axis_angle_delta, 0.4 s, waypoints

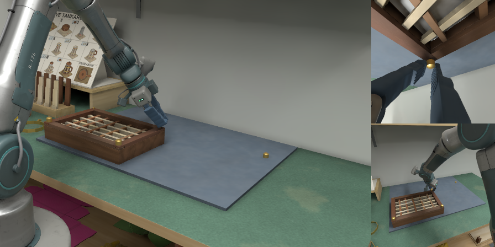R 648 36 92, 49 -31 -81, 76 61 23, 16. Base. Camera -371 -696 506, 80 51 -32, 55 -83 6

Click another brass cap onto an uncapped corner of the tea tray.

position: -0.1 0.0 -0.2; rotation: 0.81 0.56 0.17 0.2; gripper: 0.0
base: 0.0 0.0 0.0
